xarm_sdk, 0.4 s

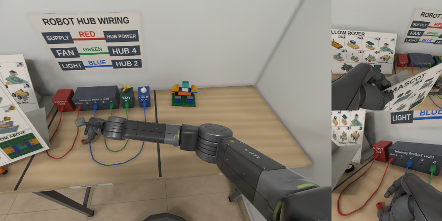R 480 256 37, -12 66 -75, 98 18 0, 16, tips 15 25 124, 15 69 125, 6 44 74, -10 40 66, -22 39 60. L 438 579 352, -12 -64 -76, -94 -17 29, 0, tips 16 -40 124, 22 -53 125, 5 -51 124, -12 -49 122, -28 -50 110. Base. Head -9 45. Camera 96 -8 573, 66 -11 -74, -16 -99 1
right.set_servo_cartesian([479.5, 255.9, 36.7, 180.0, -41.8, 100.1])
right.set_gripper_position(144)
right.move_thumb(15.2, 24.9, 124.2)
right.move_index(15.0, 68.6, 125.1)
right.move_middle(6.1, 43.6, 74.3)
right.move_ring(-9.9, 40.3, 65.9)
right.move_little(-21.5, 39.2, 59.6)
left.set_servo_cartesian([438.0, 579.5, 352.0, 159.0, -35.7, -67.4])
left.set_gripper_position(0)
left.move_thumb(16.0, -40.2, 123.8)
left.move_index(21.8, -52.6, 125.5)
left.move_middle(4.6, -50.8, 124.3)
left.move_ring(-11.9, -48.6, 121.9)
left.move_little(-27.9, -49.8, 109.5)
base.move(0.0, 0.0, 0.0)
head.move(-9.1, 44.9)

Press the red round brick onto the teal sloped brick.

right.set_servo_cartesian([477.6, 268.0, 21.5, 179.8, -41.9, 100.3])
right.set_gripper_position(126)
right.move_thumb(15.2, 27.9, 124.2)
right.move_index(15.0, 66.6, 125.1)
right.move_middle(6.0, 43.3, 74.6)
right.move_ring(-9.9, 40.3, 66.0)
right.move_little(-21.4, 39.3, 59.7)
left.set_servo_cartesian([437.8, 579.6, 352.6, 158.9, -35.6, -67.4])
left.move_thumb(19.8, -78.2, 100.9)
left.move_index(18.5, -29.3, 113.3)
left.move_middle(5.0, -39.9, 118.3)
left.move_ring(-11.1, -43.5, 119.6)
left.move_little(-27.9, -50.4, 109.6)
base.move(0.1, 0.1, 0.0)
head.move(-9.0, 44.8)
